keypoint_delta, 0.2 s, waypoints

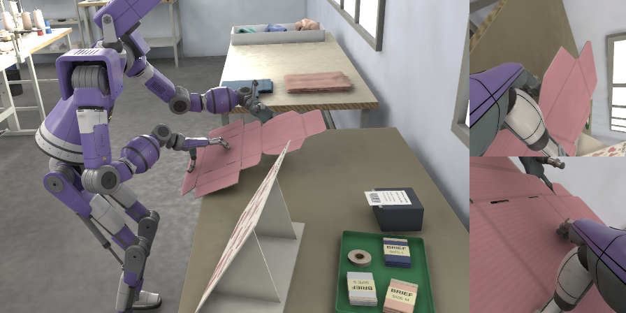R -136 789 1634, 44 90 -2, 85 -41 33, 96, tips 15 -37 106, 21 130 107, 4 132 108, -13 131 104. L 88 676 1790, -8 -14 -99, -81 -57 15, 96, tips 15 12 123, 21 -104 125, 4 -106 126, -13 -107 122. Base. Camera 1579, -2 43 90, 100 5 0

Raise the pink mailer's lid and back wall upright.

R504503499492500501495505500t500501500m500497502r500500500 L500501480499500500499500500t500501499i500498499m500500500r500500500 B500500500
